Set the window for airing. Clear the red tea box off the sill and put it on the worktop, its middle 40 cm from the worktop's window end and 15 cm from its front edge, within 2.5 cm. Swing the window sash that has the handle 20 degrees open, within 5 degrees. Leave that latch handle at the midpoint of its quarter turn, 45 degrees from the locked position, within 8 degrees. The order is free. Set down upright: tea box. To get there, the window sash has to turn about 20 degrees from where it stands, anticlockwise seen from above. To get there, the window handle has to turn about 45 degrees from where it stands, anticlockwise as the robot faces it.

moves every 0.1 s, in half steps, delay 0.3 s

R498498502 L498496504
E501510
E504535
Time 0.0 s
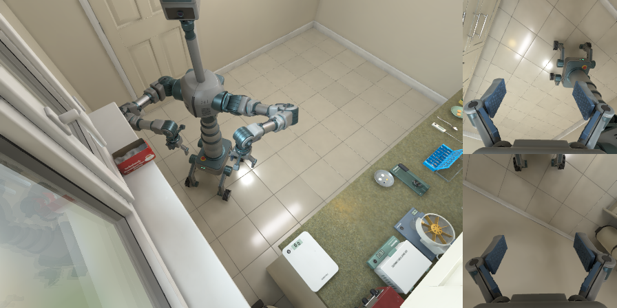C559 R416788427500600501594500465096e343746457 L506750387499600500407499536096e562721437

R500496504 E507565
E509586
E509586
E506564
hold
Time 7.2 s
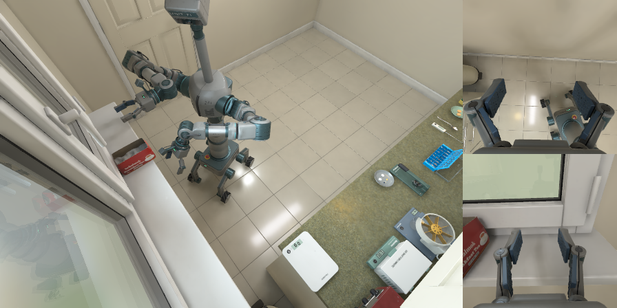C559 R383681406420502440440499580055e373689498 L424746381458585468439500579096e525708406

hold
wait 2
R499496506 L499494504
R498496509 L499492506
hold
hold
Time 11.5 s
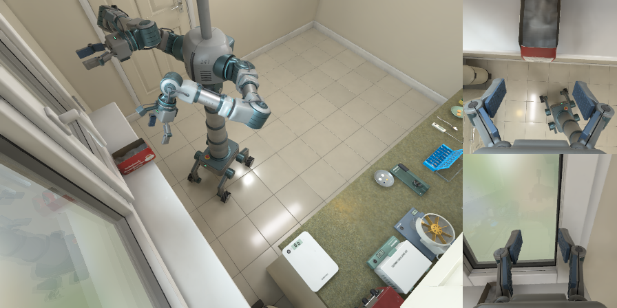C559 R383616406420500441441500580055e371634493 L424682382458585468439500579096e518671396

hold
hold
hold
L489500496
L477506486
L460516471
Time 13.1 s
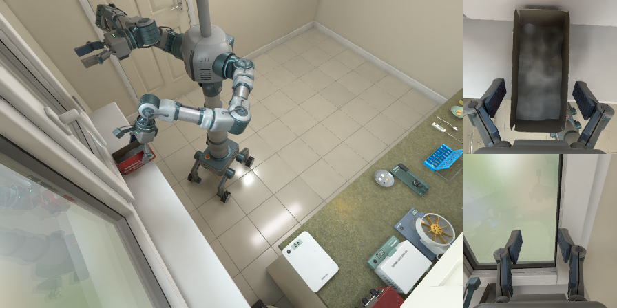C559 R382615406420500441441500580055e371633493 L404692366458585469440500580096e500676395

L499496506500500500464
hold
L499496504
hold
hold
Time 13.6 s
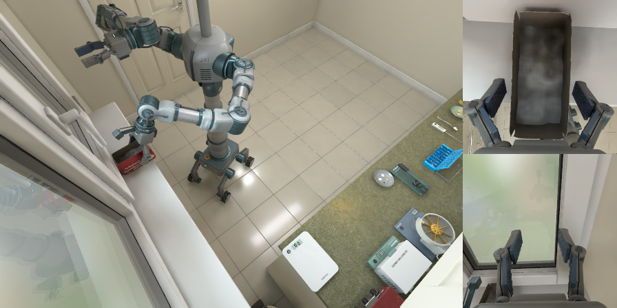C559 R383615406420500441441500580055e371633492 L404692365458585468440500580085e500677395

hold
hold
L499496504498500500494
hold
hold
hold
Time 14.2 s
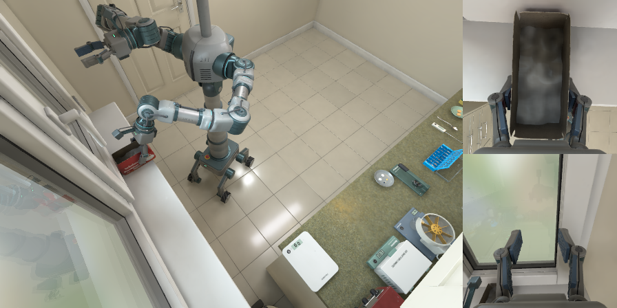C559 R383615406420500441441500580055e371633492 L404692365458585468440500580065e499677395

hold
L501488504
L503478506
L514464512
L530458517500498500500
L557464522500494500500e543486500
L580478525500490500500e567494499
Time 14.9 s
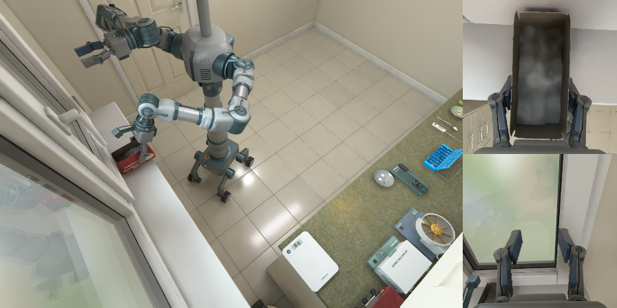C559 R382615406420500441441500580055e371633493 L404690366458585468440500580064e500676395

L591486530500490500500e575502500
L591490530502490500500e572506503
L570492523502492500500e554504504
L546494516
L518496509
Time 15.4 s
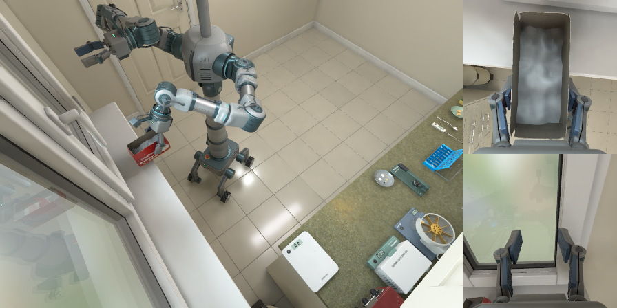C559 R383614406420500441441500580055e371633493 L423683371460584465434500576064e514674395

L503498506
L497498505500498500500
hold
hold
hold
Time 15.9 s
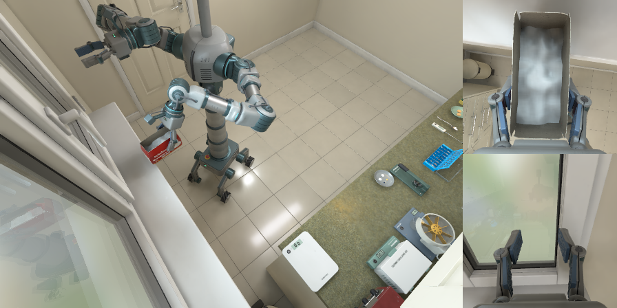C559 R383615406420500441441500580055e371633493 L431683373461585464432500574064e523674396

B501506500
B504516500
B506528501
B509539501
B511549501
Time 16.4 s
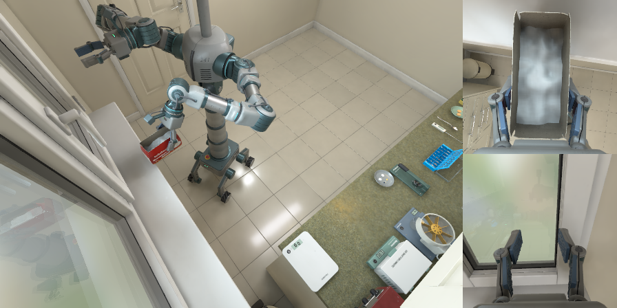C559 R383615406420500441441501580055e371633492 L431683373461585464432500573064e523674395

B513556501
B513561502
B514564502
B514564502
B515564502
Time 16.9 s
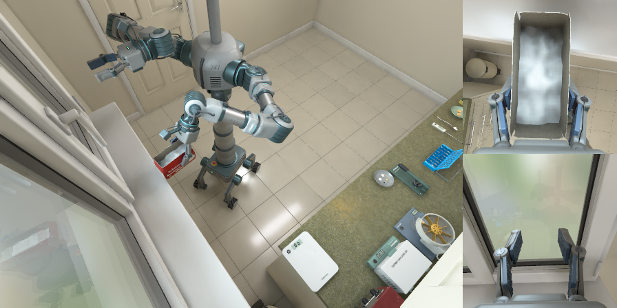C559 R404615384420500440440500580055e394633469 L453683352461585464431500573064e547675375

B514560502
B513555501
B511549501
B509541501
R489496516500500500500 B507532501
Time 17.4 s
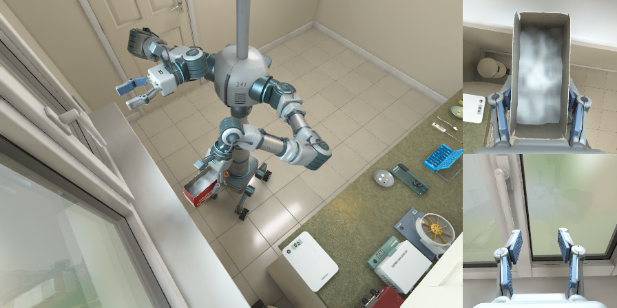C559 R428615361420500440440500580055e412633451 L477684329461585464431499572064e565674355

B505520501
B502509501
L488492512
hold
hold
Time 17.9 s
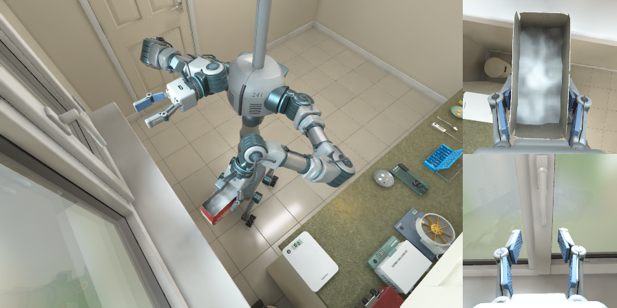C559 R442615348420499439439499580055e425633437 L491684316461585464431499572064e579674341

hold
hold
hold
hold
hold
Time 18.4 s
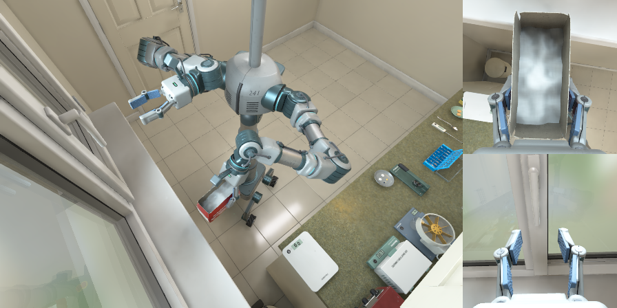C559 R438615351420500439439500580055e425633437 L487683319462585463431500572064e579674341

hold
R486498500
R472500493e498500502
R454502480e497498505
R442500471e493506497 L499496504
